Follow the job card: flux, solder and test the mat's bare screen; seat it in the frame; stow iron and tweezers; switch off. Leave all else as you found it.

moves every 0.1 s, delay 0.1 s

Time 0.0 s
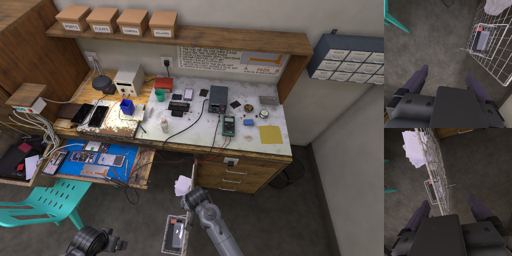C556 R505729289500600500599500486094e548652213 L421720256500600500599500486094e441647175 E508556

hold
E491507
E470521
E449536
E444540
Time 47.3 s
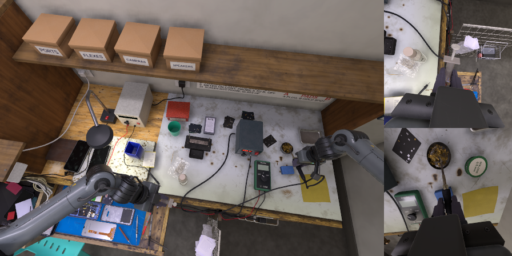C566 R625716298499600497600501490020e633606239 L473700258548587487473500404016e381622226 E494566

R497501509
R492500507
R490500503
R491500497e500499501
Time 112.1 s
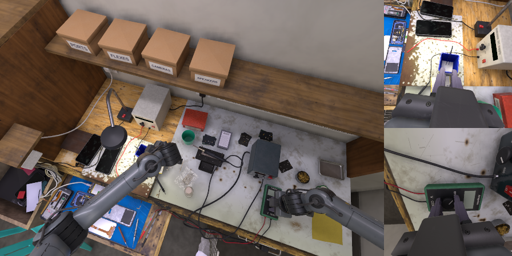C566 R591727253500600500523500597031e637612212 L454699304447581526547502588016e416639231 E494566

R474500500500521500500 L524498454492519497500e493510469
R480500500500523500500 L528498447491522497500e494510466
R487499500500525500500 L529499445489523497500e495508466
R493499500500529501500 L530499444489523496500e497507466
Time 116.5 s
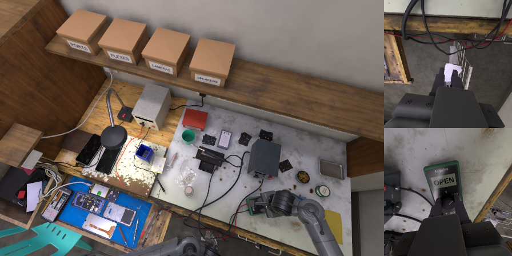C566 R581727253500600500513500401031e600637179 L514729212499600499590500456019e431649207 E494566

hold
hold
R500502500500501500500
hold
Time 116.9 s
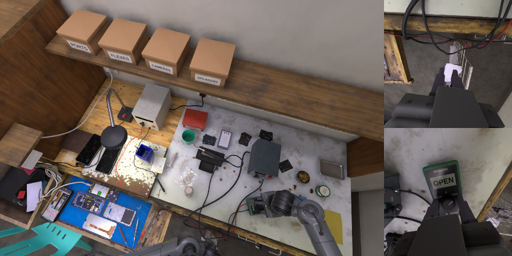C566 R581727253500600500512500401046e599637179 L514729212499600499590500456019e431649207 E494566

hold
hold
R500489500
R500479499500499500474e493502497
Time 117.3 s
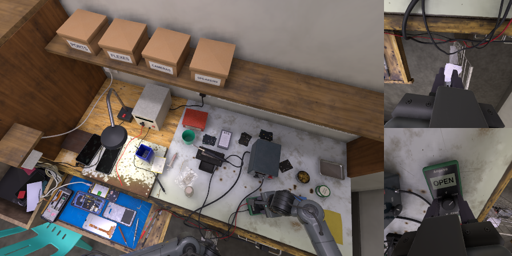C566 R581725253500600500511500401046e598638178 L514729212499600499590500456019e431649207 E494566

R500476497500490500500
R501476495500480500500
R501478493500473500500
R500480492500469500500e528488508
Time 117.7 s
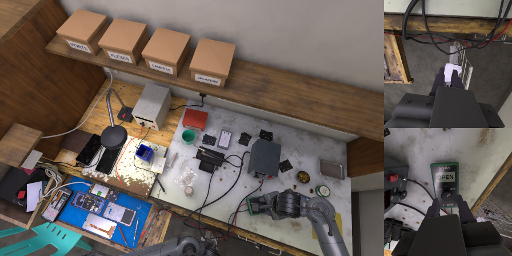C566 R581715251500600501537501407029e601637178 L514729212499600499590500456019e431649207 E494566

R500480492500468500500e546478515
R501480492500467500500e555470522
R501481491499467500500e554466527
R500481490499468500500e550462531
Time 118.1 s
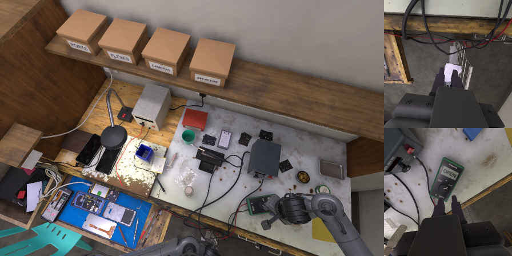C566 R581706247500600501578500437020e623624186 L514729212499600499590500456019e431649207 E494566

R499481492500470500500e544460533
R500483492500473501500e532465527
R500488494500480501500e517478515
R499493496500488500500
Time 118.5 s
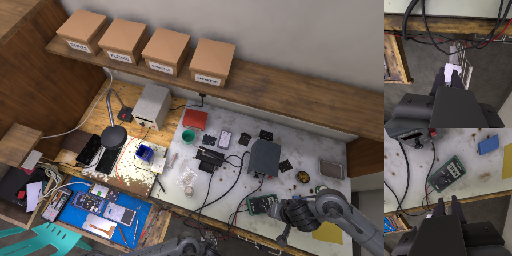C566 R581698244500600501596500472020e637610197 L514729212499600499590500456019e431649207 E494566

R499496498500494500500
hold
hold
hold
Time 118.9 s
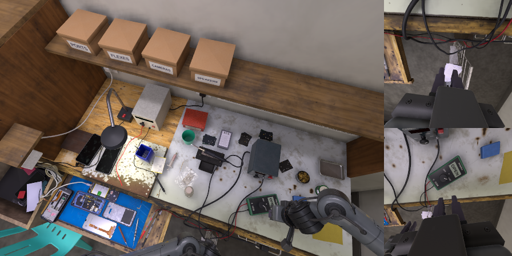C566 R581697244500600501597500478020e638609198 L514729212499600499590500456019e431649207 E494566

B500501500
B501506500
B504516500
B506528499
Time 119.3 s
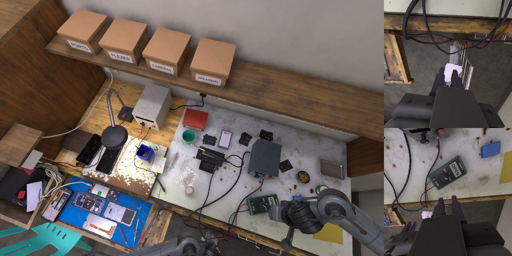C566 R579699248500600501598500478020e635611203 L512731216500600499590500456019e428652211 E494566

B509539499
B511547499
B512554499
B513559499
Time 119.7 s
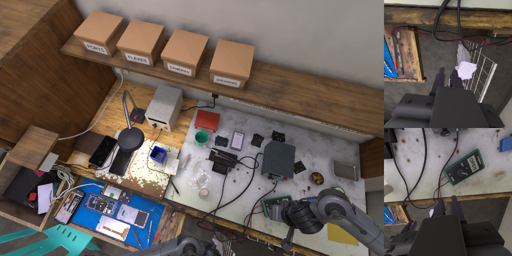C566 R574700246500600501598500478020e630611201 L507731214499600499590500457019e423652208 E494566

B514561499
B514562499
B514560499
B513556499
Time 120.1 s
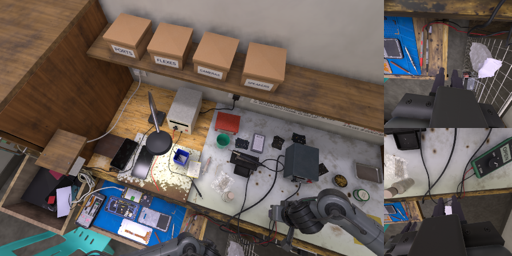C566 R572699249500600501597500478020e629611203 L504730217499600499590500456019e422651211 E494566

B511549499
B509541500
B507532500
R502500500 B505521499
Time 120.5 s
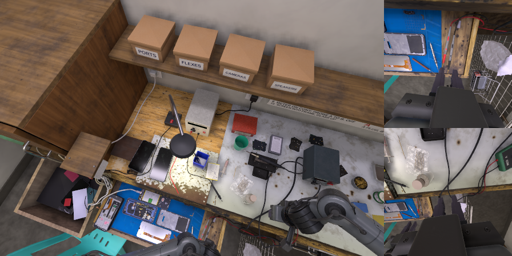C566 R579696245500600501597500478020e636608199 L511727213499600499590500456019e429648207 E494566

B502510499
hold
hold
hold
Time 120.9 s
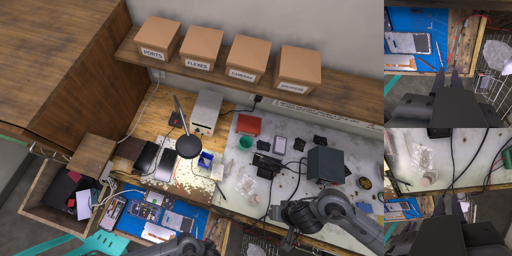C566 R584701248500600501597500477020e640613202 L516733216499600499590500456019e433653211 E494566

hold
hold
hold
L501508500
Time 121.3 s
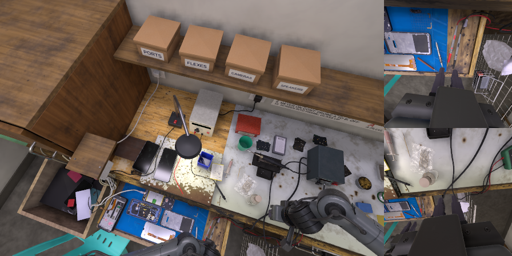C566 R584701248500600501597500477020e640613202 L516733216499600499590500456019e433653211 E494566

L501516500
L502524500
L502530499
L501526500
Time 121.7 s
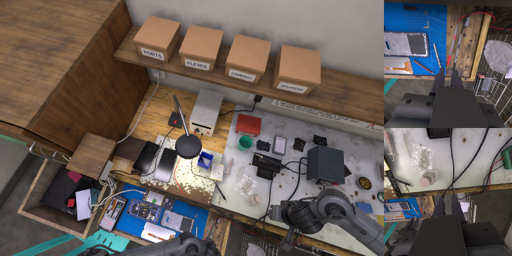C566 R584701248500600501597500477020e640613202 L517743216499600499590501455019e436653217 E494566

L501516500
L501508500
hold
hold
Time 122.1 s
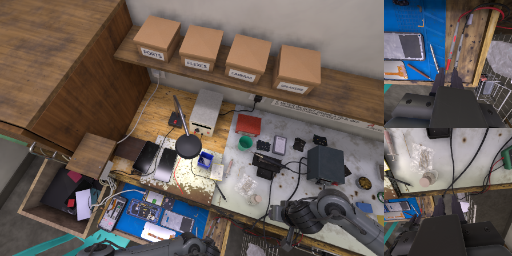C566 R584701248500600501597500477020e640613202 L517747216499600499590500456019e438653218 E494566

hold
hold
L499510499500501499500
L498520500500502499500
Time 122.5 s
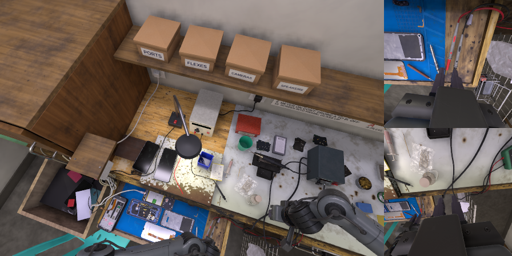C566 R584701248500600501597500477020e640613202 L517749216500600499589500455019e439653219 E494566

L498523501500502500500
L500520502500502500500
L502515504e511499506
L503509507
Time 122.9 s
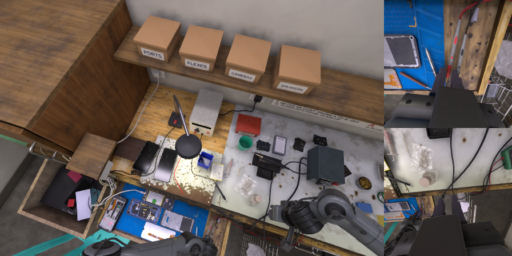C566 R584701248500600501597500477020e640613202 L517758217500600499588500453019e443653221 E494566

L506504510
L507504514
L506502509
L501502502
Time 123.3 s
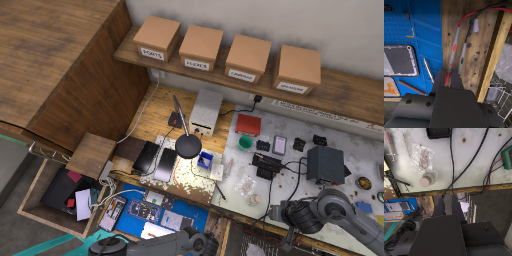C566 R584701248500600501597500477020e640613202 L519759221500600499588499453019e447652222 E494566

hold
hold
L499500499500500500481
hold
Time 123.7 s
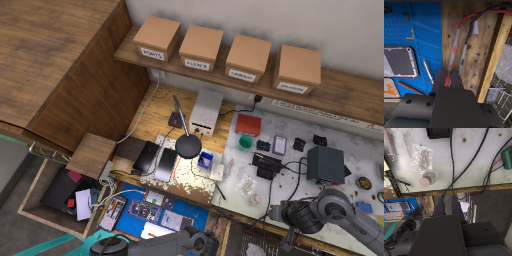C566 R584701248500600501597500477020e640613202 L519760221500600499588500453019e447652222 E494566

L500501500
hold
hold
hold
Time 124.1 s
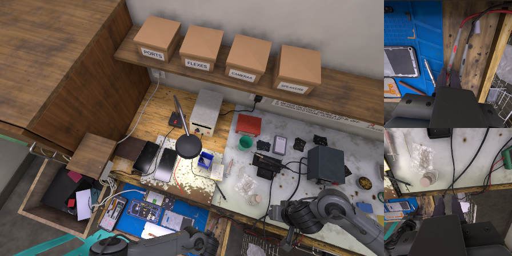C566 R584701248500600501597500477020e640613202 L519760221500600499588500453011e447652222 E494566

hold
hold
L499489500
R499501499 L497477500500501499500
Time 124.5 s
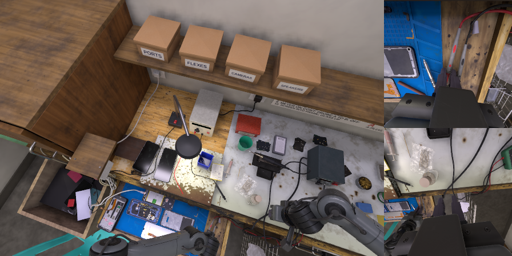C566 R584701248500600501597500477020e640613202 L519758221500600499588500453011e446652222 E494566

R491505494498500500500e498505506 L485472503502507497500
R481510486496500501500e494510513 L470474506505514494500
R466516478493500502500e490519519 L453481508507522490500
R456522468490499502500e483527525 L441489508508529488500
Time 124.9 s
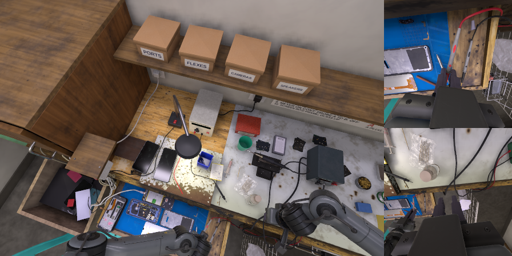C566 R575706242498600494597500477020e637618207 L507747223510599505576496435011e425647230 E494566

R451525465489499502500e476532527 L434491508509532487500
R450527463489499502500e470534522 L434491507509531486500e435457517
R450530464488499503500e464536515 L436491506509531486500e432462487
R450533466488499503500e459536505 L440493505509530487500e439466471
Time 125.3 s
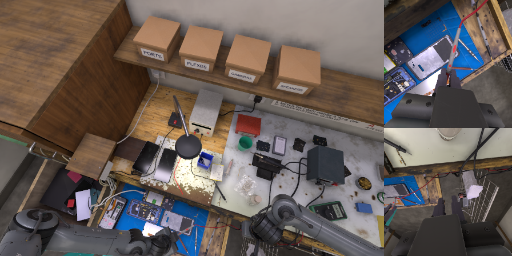C566 R553718227495597478598500479020e624633216 L478743227533594508536495407011e396629237 E494566

R452537471488500502500 L454501505507524489500e460478471
R454541477488500502500 L469512504505516493500e482492478
R459543483489499503500 L486519502503508496500
R464541487490499503500 L495520500
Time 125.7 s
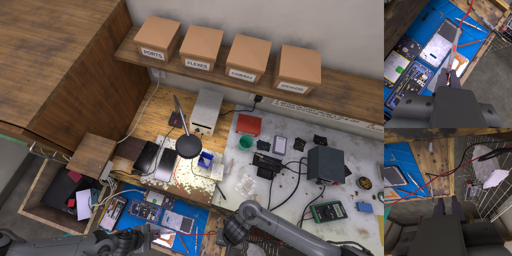C566 R533736216492591460598500480020e603647217 L463747228545589505510500401011e386624228 E494566

R474532491493500502500 L500512500
R483520495496500501500 L500504500
R493509497498500500500
R498503500
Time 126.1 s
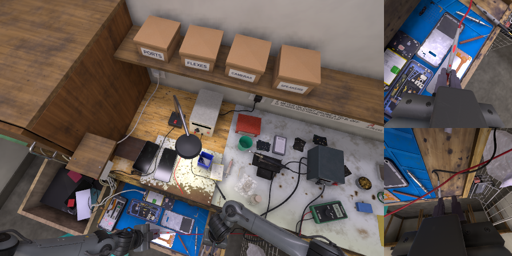C566 R524746213491588453598500480020e592651219 L463750228546589505510500401011e387626228 E494566

hold
hold
hold
hold
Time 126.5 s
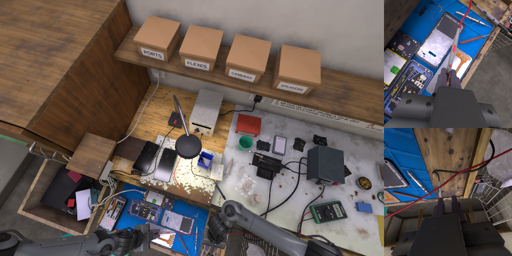C566 R524746213491588453598500480020e592651219 L463750228546589505510500401011e387626228 E494566

hold
hold
hold
hold
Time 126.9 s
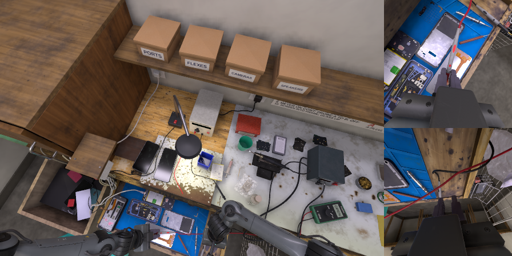C566 R524746213491588453598500480020e592651219 L463750228546589505510500401011e387626228 E494566

hold
hold
R492502491500505500500
R483505481500510500500
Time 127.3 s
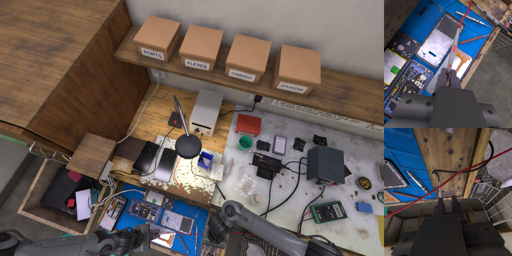C566 R523747212489588454597500477020e592651218 L463750229546589505511500401011e387626228 E494566

R476509472499514500500
R474513470500516500500
R481517476501510501500
R490519484500503501500
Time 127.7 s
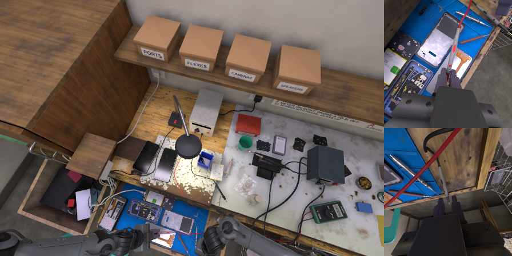C566 R513752200480588456591500459020e589652209 L463750228546589505510500401011e387626228 E494566

R495517492500501500500
R496513495
R499507496
hold
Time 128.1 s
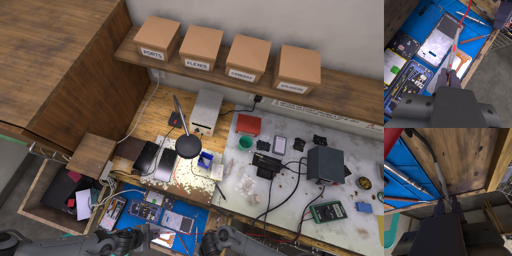C566 R511758197480588456591500458020e585653209 L463750228546589505510500401011e387626228 E494566

hold
R500500501500500500480
hold
hold
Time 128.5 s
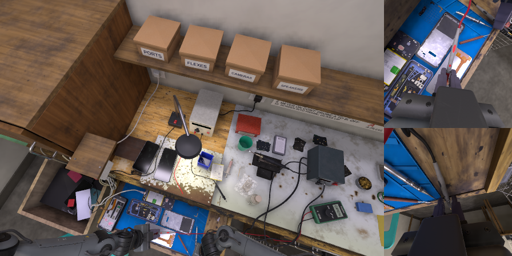C566 R511758198480588456591500458020e586653209 L463750228546589505510500401011e387626228 E494566

hold
hold
hold
hold
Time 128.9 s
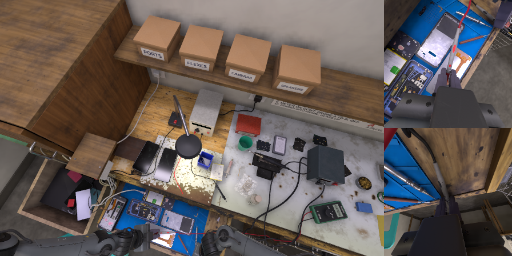C566 R511758198480588456591500458011e586653209 L463750228546589505510500401011e387626228 E494566

hold
R499488500e507498501
R497477501501501500500
R493476505502509497500
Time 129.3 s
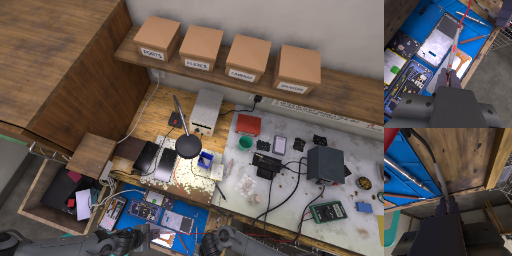C566 R511753198480588457591500458011e588652208 L463750229546589505511500401011e387626228 E494566

R487479509504518494500
R481485514506525491500
R478491517508530489500
R476493519508533489500e494500489
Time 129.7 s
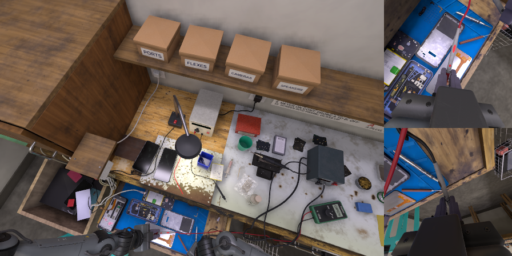C566 R503746204479594472569494428011e589651200 L463750228546589505510500401011e387626228 E494566

R477493519509533489500e490502497
R478494519509533488500e483504499
R480496517508532489500e476505500
R484502513507526491500e473505500
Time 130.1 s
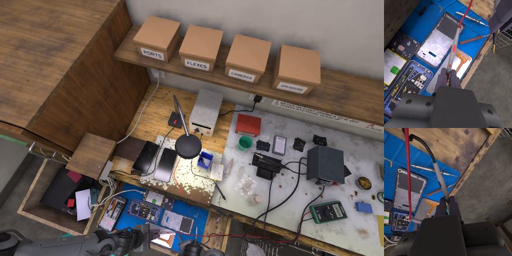C566 R494744212487599492525496403011e582652198 L463750228546589505510500401011e387626228 E494566

R488509511506519493500e473504502
R492516507503510496500
R496519503
R499512501
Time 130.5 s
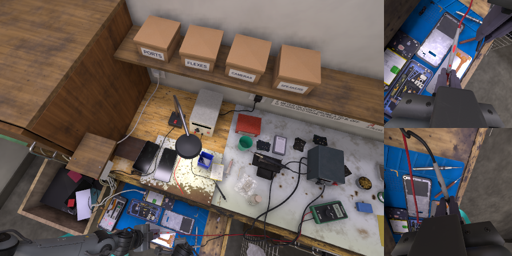C566 R490750215493600499507500400011e572653199 L463750229545589505510500401011e387626228 E494566

R500503499
hold
hold
hold
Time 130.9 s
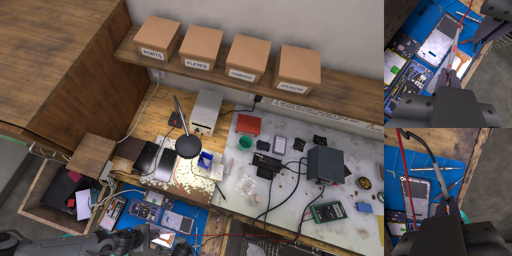C566 R490751215493600499507500400011e572653199 L463750228546589505510500401011e387626228 E494566

hold
hold
hold
hold
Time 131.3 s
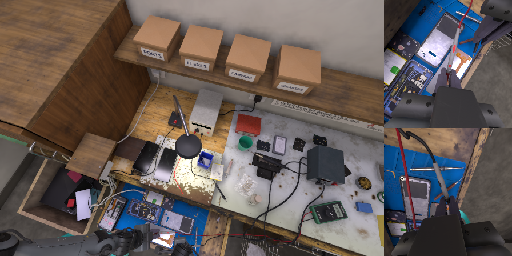C566 R490751215493600499507500400011e572653199 L463750228546589505510500401011e387626228 E494566

hold
R503503501501501500500 L497505500499499500500
R505505502502502500500 L495510500499498500500
R504505501 L497509499499498500500
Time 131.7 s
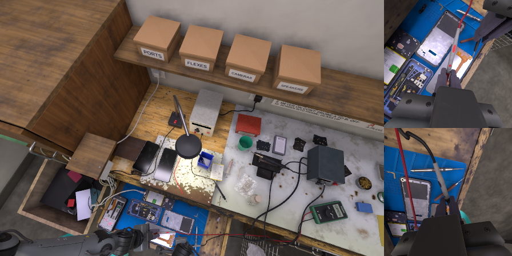C566 R491752215493600501506501400011e572653199 L462752228546589505512499401011e388627228 E494566

R502504500 L498505499
L499503500
hold
L500500500
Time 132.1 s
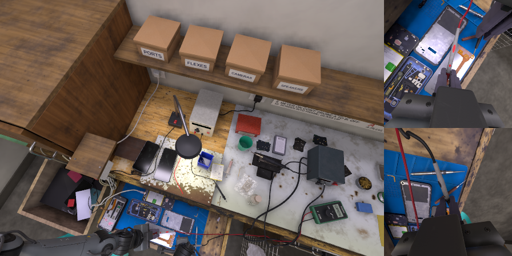C566 R492753215493600501505501400011e572653199 L462754228545589505513499401011e389628228 E494566

hold
hold
hold
R500498500 L500498500
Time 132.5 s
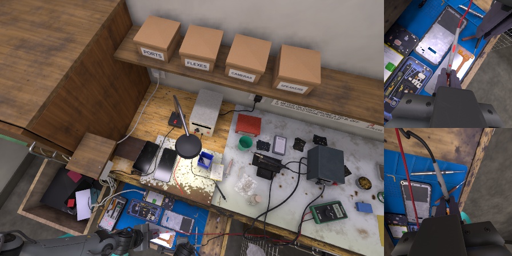C566 R492753215493600501505501400011e572653199 L462754228545589505513499401011e389628228 E494566

R500496500 L500496500
hold
R500500499
R500502499 L500502500
